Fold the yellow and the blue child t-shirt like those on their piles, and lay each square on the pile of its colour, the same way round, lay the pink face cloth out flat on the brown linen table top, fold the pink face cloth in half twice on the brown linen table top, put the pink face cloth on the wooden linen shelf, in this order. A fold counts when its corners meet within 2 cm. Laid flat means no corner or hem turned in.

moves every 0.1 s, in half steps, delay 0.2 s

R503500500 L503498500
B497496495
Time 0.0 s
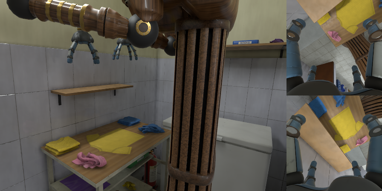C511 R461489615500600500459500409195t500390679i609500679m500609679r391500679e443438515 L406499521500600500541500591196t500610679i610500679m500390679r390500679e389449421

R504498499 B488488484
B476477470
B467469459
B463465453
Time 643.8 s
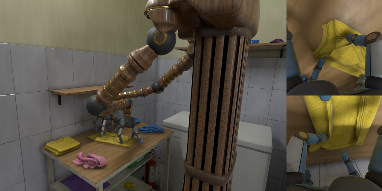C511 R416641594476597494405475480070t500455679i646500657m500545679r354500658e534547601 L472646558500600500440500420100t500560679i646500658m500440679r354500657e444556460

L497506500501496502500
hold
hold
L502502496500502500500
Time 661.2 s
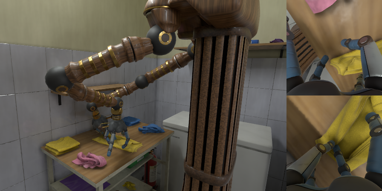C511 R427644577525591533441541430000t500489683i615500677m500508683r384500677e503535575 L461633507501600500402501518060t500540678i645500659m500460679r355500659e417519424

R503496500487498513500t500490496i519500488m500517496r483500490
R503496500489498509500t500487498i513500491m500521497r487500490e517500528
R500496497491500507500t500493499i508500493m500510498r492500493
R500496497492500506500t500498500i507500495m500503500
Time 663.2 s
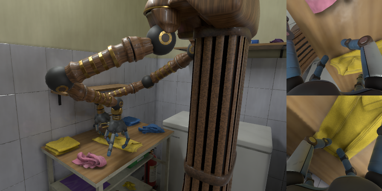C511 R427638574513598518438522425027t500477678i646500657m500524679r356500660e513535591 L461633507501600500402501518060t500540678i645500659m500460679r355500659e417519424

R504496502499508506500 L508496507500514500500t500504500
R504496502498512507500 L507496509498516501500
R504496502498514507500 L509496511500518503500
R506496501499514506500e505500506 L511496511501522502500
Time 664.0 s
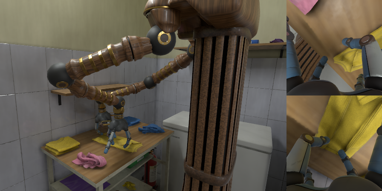C511 R427637574507599514424514437043t500469678i646500657m500531679r356500660e518538595 L464632511500600500410500544070t500544679i645500659m500455679r355500659e414515433

R504496502497518510500 L514496517500528500500
R506496501499520508500 L515496519500530500500
R504498499499520508500 L514496517500530500500
R503500500498522507500 L516498518500530500500
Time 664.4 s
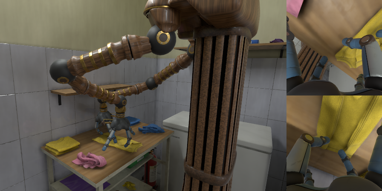C511 R427637574502599513415508449043t500469678i646500657m500531679r356500660e522540597 L466632515500600500422500562070t500544679i645500659m500455679r355500659e413511441

R501498502498524507500 L518498519501532502500
R501498502498524507500 L518498519501532502500
R501500502497524505500 L518498519500532500500
R500500500498524504500 L516498520500534500500
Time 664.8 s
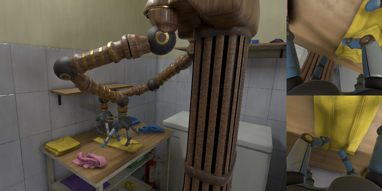C511 R427637574499599511406503465043t500469678i646500657m500531679r356500660e525543597 L469632519500600500439500579070t500544679i645500659m500455679r355500659e413508450

R498498501498524504500e498502497 L517500522500534500500
R498500501497524505500 L520502522500532500500
R500500503497524505500 L520502522500532500500
R500500503498524504500 L520500525500534500500
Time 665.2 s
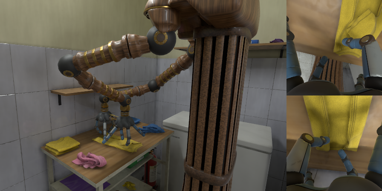C511 R426638575497600509401499483043t500469678i646500657m500531679r356500660e526544597 L473632524500600500462500592070t500544679i645500659m500455679r355500659e414506460

R498500501499524506500 L520502525500534500500
R498500501498524507500 L520504522500532500500
R498500501497524505500 L520504522500532500500
R498502501497522502500 L519504524500530500500e514488547
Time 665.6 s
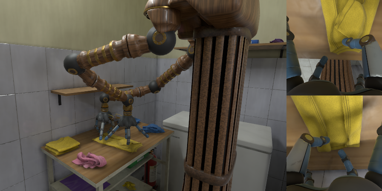C511 R425638575495600508400495502043t500469678i646500657m500531679r356500660e528547596 L477633529500600500487500599070t500544679i645500659m500455679r355500659e416503470

R500504500498522501500 L517504522500530500500e514488543
R498502501497522502500 L515504519500530500500e514488540
R497502502497522502500 L516506518500528500500
R498504501498520501500 L514508517501526502500
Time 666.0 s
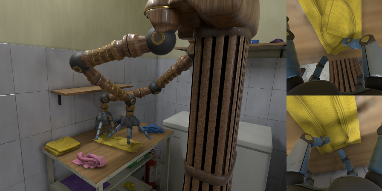C511 R424639575495600506402494520043t500469678i646500657m500531679r356500660e528548594 L480634534500600500511501599070t500544679i645500659m500455679r355500659e419501480

R499506498497518500500 L511510517501526502500
R497506500496518501500 L511512517502524499500
R498506501497518502500e492498493 L510512515502522499500e509518508
R498506501498516501500 L508512514500522500500e506532495
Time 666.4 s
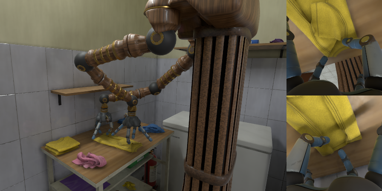C511 R423640576496600504406495535043t500469678i646500657m500531679r356500660e527549592 L483637539500600500530500595070t500544679i645500659m500455679r355500659e422500486

R498504501498514501500 L507512512500520500500e507522502
R500504500498512501500 L506512511500518500500e510512513
R501502502498512501500 L507508509500514500500e508504514
L505504506500508500500
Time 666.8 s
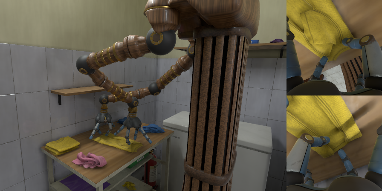C511 R423642576495600503411494545043t500469678i646500657m500531679r356500660e527550591 L484640542500600500545500589070t500544679i645500659m500455679r355500659e424504487

hold
R502498499
hold
hold
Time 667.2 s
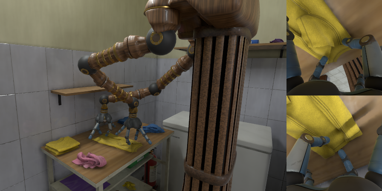C511 R423642576495600503412494548043t500469678i646500657m500531679r356500660e527550591 L484640543500600500548500587070t500544679i645500659m500455679r355500659e424504489

hold
R500498497
hold
hold
hold
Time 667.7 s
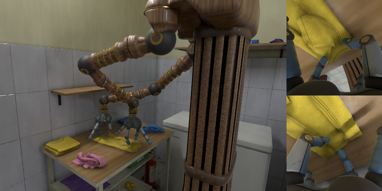C511 R422642576495600503412494548043t500469678i646500657m500531679r356500660e527550591 L484640543500600500548500588070t500544679i645500659m500455679r355500659e424504489

R500500500499500498500 L501502494
R500502500 L498506491503500500500
R499504498 L495508491
R499506498499500498500 L494508489502498499500
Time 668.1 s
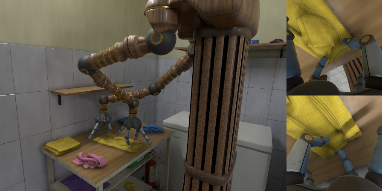C511 R422643576496600502412495548043t500469678i646500657m500531679r356500660e526550591 L484641542500600500548500588070t500544679i645500659m500455679r355500659e424505488

R497508500 L495508491
R498508501499502498500 L497510492502500499500
R503508500499502496500 L498512494502500499500e496518482
R502506499 L499512496502498499500e497526477
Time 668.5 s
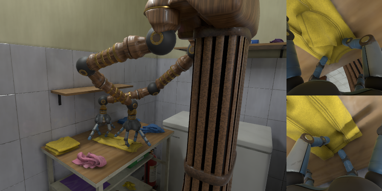C511 R421645576497600501413497548043t500469678i646500657m500531679r356500660e524549589 L483643540501600501548498588070t500544679i645500659m500455679r355500659e423506485

R502506499499500498500 L502512499e500530477
R503506500499500498500 L502512499e501526482
R504506499499500498500 L503512498e503520490
R503504498 L502508499501500502500
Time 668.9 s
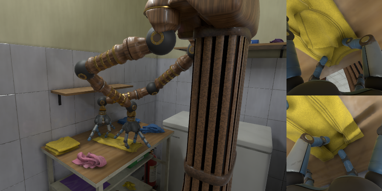C511 R421647577500600501413499549043t500469678i646500657m500531679r356500660e522548588 L482646540502600502547498588070t500544679i645500659m500455679r355500659e423512481

L502504499
Lm500499500
hold
hold
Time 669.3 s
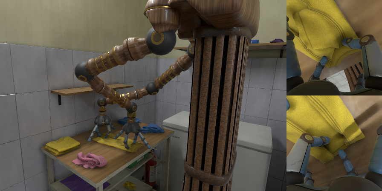C511 R421647576500600500413500549043t500469678i646500657m500531679r356500660e522548587 L482647540501600502547498588069t500544679i645500659m500456678r355500659e423513480

L502504503t500507500m500492500
Rt500499501m501501501 L505506506t500514500m500485501
L505504506t500522500m500477501
L505504503t500521500m500476501
L505504503t500515499m500478501
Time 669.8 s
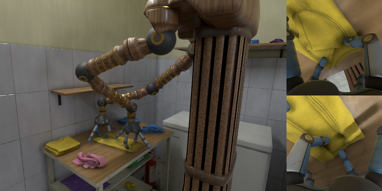C511 R421647576500600500413500549044t500469679i646500657m500532679r356500660e522548587 L483647541501600502547498588089t500557679i645500659m500448677r355500659e424514481

L504504502t500508499m500482501
R502500499t500499500 L504504502i501500499m500492501
L504504502502500499500t500495500i499500500m500507501r500499500
L504504502t500489500i496500504m500515500r504500504
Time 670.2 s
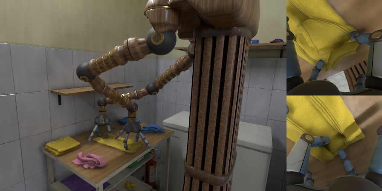C511 R421647576500600500413500549044t500468679i646500657m500532679r356500660e522548587 L483647542500600502547498588120t500572678i645500659m500433677r355500659e424514483

Rm500501500 L505504503t500489500i492500506m500516499r509500507
L505504506i492500506m500512499r510500508
L505502506502502499500t500494500i492500506m500510500r508500506
L507502505i492500505m500505501r508500506
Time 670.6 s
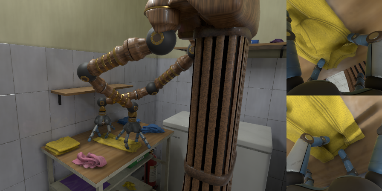C511 R421647576500600500413500549044t500468679i646500657m500531679r356500660e522548587 L484648543500600501547499588096t500561678i636500666m500446676r363500665e425514484

L507502505i494500504m500502501
Li498500501m500501501r502500501
Li499500500m500500501r497500497
Lt500500501i503500498r494500495
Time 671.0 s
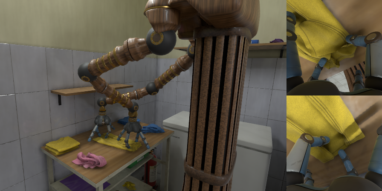C511 R421647576500600500413500549044t500468679i646500657m500532679r356500660e522548587 L484648544500600501548499588088t500557678i629500671m500449677r370500670e426514485

L503502500i506500496m500499502r496500497
Lt500501501i508500494r495500497
Li508500494r495500497
Lt500499500i507500495m500500501r495500496
